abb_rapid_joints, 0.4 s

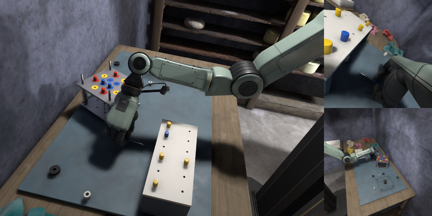R joints -7 34 63 35 -84 -69, 688 199 911, 0 0 -100, 22 97 0, 0, tips 22 41 129, 25 68 131, 8 52 81, -14 49 72. Torso joints 732. Base. Camera 547 664 1493, 5 -75 -66, -98 -17 12
MoveAbsJ [-7.1,34.4,63.1,34.7,-84.3,-69.3], vmax, fine, tool0;
g_MoveTo 0.0;
Set_thumb [22.1,40.9,128.5];
Set_index [25.0,67.5,131.0];
Set_middle [8.4,52.0,81.4];
Set_ring [-13.7,49.0,72.4];
Set_torso [732.4];
Set_base [0.0,0.0,0.0];

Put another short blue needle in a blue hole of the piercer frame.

MoveAbsJ [-7.4,33.5,65.7,34.0,-84.2,-66.3], vmax, fine, tool0;
g_MoveTo 0.1;
Set_thumb [23.2,44.3,127.4];
Set_index [25.5,64.1,129.5];
Set_middle [8.4,53.1,78.1];
Set_ring [-13.7,50.5,69.3];
